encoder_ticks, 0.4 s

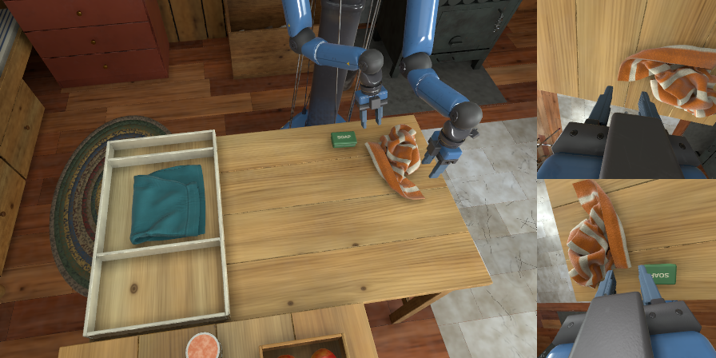R joints -51 13 102 -2 -95 29, 399 165 149, 24 24 -94, 38 -92 -14, 42. L joints 19 23 90 5 -108 -88, 561 361 155, 11 -5 -99, -94 -34 -9, 48. Torso joints 742. Base. Camera 1287 -20 1107, -52 -11 -85, -20 98 0
1469,2195,3206,2024,968,2382,42,2263,2309,3074,2106,818,1052,48,742,0,0,2048

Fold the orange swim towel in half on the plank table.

1418,2215,3134,1954,994,2429,42,2287,2344,2947,2162,863,1035,45,742,0,0,2048
